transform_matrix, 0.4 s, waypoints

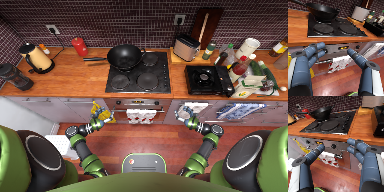R 433 -249 994, 86 41 -31, 39 -91 -14, 56, tips 0 -37 145, 12 36 146, -12 36 146. L 430 247 989, 86 -40 -31, -38 -92 13, 56, tips 0 37 145, 12 -36 147, -12 -36 146. Base. Head 0 60. Camera 98 0 1776, 50 0 -87, 0 -100 0
right matrix: 0.344 0.385 0.856 0.433 0.002 -0.912 0.410 -0.249 0.939 -0.139 -0.314 0.994; gripper: 0.056; thumb: 0.000 -0.037 0.145; index: 0.012 0.036 0.146; middle: -0.012 0.036 0.146
left matrix: 0.337 -0.378 0.862 0.430 -0.002 -0.916 -0.401 0.247 0.942 0.133 -0.309 0.989; gripper: 0.056; thumb: 0.000 0.037 0.145; index: 0.012 -0.036 0.147; middle: -0.012 -0.036 0.146
base: 0.000 0.000 0.000
head: -0.001 1.050

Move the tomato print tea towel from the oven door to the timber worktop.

right matrix: 0.344 0.385 0.856 0.434 0.002 -0.913 0.409 -0.249 0.939 -0.139 -0.315 0.892; gripper: 0.057; thumb: 0.000 -0.038 0.145; middle: -0.012 0.037 0.146
left matrix: 0.337 -0.378 0.862 0.430 -0.002 -0.916 -0.401 0.247 0.941 0.133 -0.310 0.888; gripper: 0.057; thumb: 0.000 0.038 0.145
head: 0.001 1.049
